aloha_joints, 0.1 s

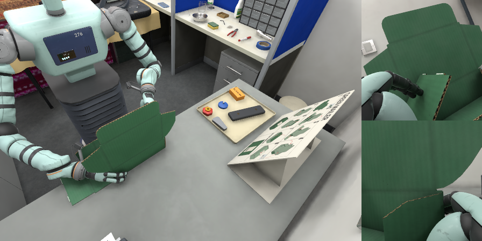R joints 35 34 -27 83 98 -27 9, 598 -102 838, 14 84 -52, 95 4 32, 54, tips 17 6 101, 18 73 105, 3 72 105. L joints 20 28 -22 124 32 -54 56, 498 79 906, 39 -55 -73, -85 9 -52, 81, tips 14 11 103, 17 -83 106, 4 -90 105. Torso joints 213. Base. Camera 969 -150 1484, -49 44 -75, 65 76 3
[0.351, 0.481, -0.379, 2.171, 0.555, -0.944, 0.973, 1.00, 0.014, 0.011, 0.103, 0.017, -0.083, 0.106, 0.004, -0.090, 0.105, 0.603, 0.589, -0.465, 1.441, 1.718, -0.469, 0.150, 0.68, 0.017, 0.006, 0.101, 0.018, 0.073, 0.105, 0.003, 0.072, 0.105, 0.213, 0.000, 0.000, 0.000]

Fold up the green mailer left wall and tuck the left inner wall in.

[0.444, 0.583, -0.410, 2.110, 0.778, -0.944, 0.959, 1.00, 0.014, 0.009, 0.104, 0.019, -0.079, 0.107, 0.004, -0.090, 0.105, 0.594, 0.572, -0.452, 1.422, 1.737, -0.475, 0.083, 0.73, -0.012, 0.000, 0.096, 0.018, 0.073, 0.106, 0.003, 0.072, 0.105, 0.212, 0.000, 0.000, 0.000]
